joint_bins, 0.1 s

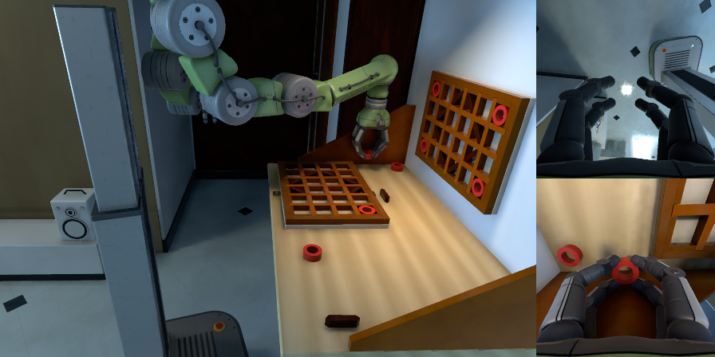R joints -14 28 47 28 140 126 -14, 628 -38 57, 2 8 -100, -97 26 0, 13, tips 19 -15 146, 18 14 146, -18 15 146, -18 -15 146. L joints 67 -42 82 79 73 -163 86, 205 481 57, 0 0 -100, -18 -98 0, 30, tips 18 23 147, 18 -23 147, -18 -23 147, -18 23 147. Torso joints 839. Base. Camera 20 -927 445, 27 86 -43, 96 -29 1

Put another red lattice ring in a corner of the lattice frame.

126 106 147 136 123 138 118 1 128 128 128 128 128 128 128 128 128 128 128 128 128 128 128 128 128 128 128 60 128 128 128 128 128 128 128 128 128 128 128 128 128 128 128 128
